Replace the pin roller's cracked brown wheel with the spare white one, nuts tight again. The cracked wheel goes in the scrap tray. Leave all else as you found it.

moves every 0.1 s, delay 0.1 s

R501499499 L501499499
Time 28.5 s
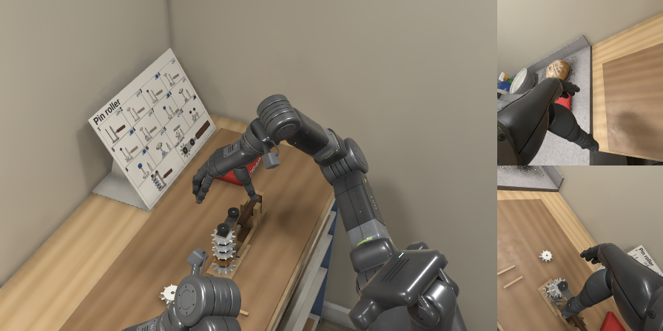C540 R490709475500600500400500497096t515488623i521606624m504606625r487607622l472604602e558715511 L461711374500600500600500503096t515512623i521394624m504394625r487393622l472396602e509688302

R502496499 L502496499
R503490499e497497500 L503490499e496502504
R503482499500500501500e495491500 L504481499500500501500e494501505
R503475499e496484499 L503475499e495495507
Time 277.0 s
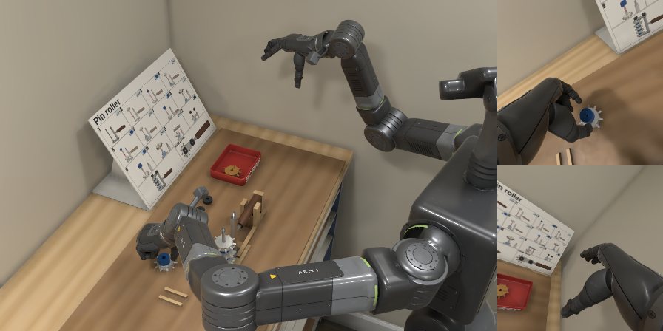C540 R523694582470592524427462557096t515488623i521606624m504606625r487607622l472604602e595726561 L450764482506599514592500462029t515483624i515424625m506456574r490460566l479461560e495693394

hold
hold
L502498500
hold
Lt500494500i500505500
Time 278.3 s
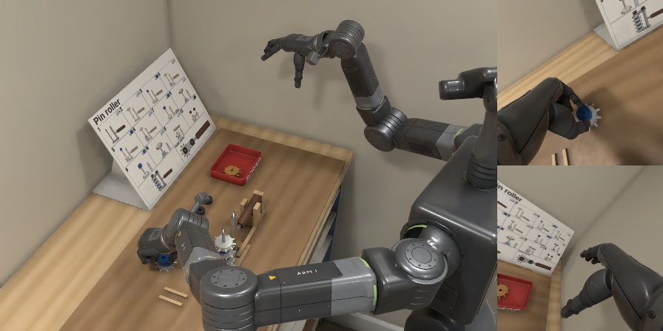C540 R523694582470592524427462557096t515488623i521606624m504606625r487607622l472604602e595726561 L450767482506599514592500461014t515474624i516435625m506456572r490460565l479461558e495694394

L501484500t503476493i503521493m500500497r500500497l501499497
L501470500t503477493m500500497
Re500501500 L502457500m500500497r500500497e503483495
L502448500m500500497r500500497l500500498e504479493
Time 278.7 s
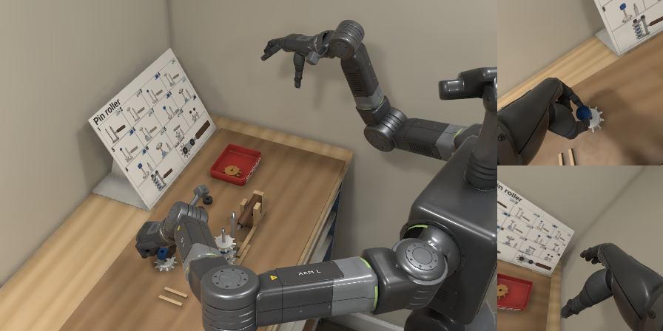C540 R523694582470592524427462557096t515488623i521606624m504606625r487607622l472604602e595726561 L450760482505599515592501461013t514473624i515435625m506456569r490460561l479460555e495692393

L503445500e504479495
L510447500m500500497r500499497l500500498
L520452499
L533461498
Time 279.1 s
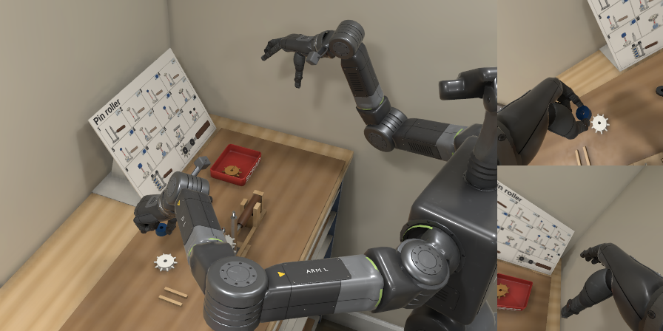C540 R523694582470592524427462557096t515488623i521606624m504606625r487607622l472604602e595726561 L452738482505599515592501461013t514473624i515435625m507456565r491459558l479460553e497684390

L546475497t504478493m500499498r499499499l500499499
L554486496e506491489
L556493496
L552497497r500499499l500499499
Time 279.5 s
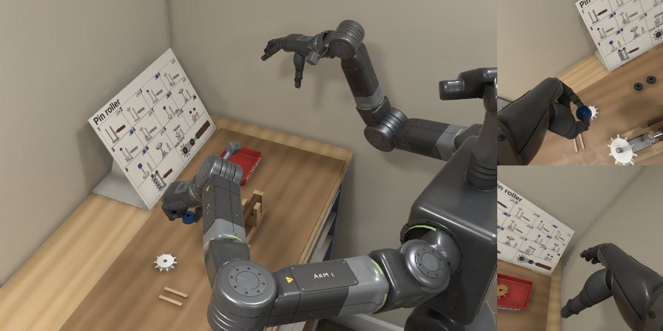C540 R523694582470592524427462557096t515488623i521606624m504606625r487607622l472604602e595726561 L470729480505599515592501461013t515473624i515435625m507455563r490458557l479459551e499680385

L544501497500499499500
L532506498
L518512499
L509513500
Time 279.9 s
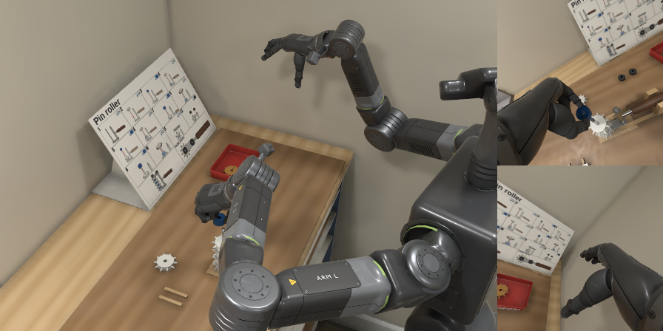C540 R523694582470592524427462557096t515488623i521606624m504606625r487607622l472604602e595726561 L486730479505599515593501462013t515473624i515435625m507455563r490458556l478458551e500679383

hold
L502501500
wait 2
L501500500
L502502500
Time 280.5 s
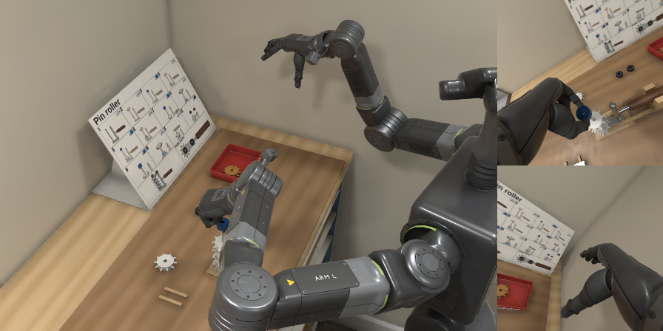C540 R523694582470592524427462557096t515488623i521606624m504606625r487607622l472604602e595726561 L487733479506599515592500462013t515473624i515435625m507455563r490458556l478458551e500680384

L502503499
L502502499500501500500
L501502500
L501502500
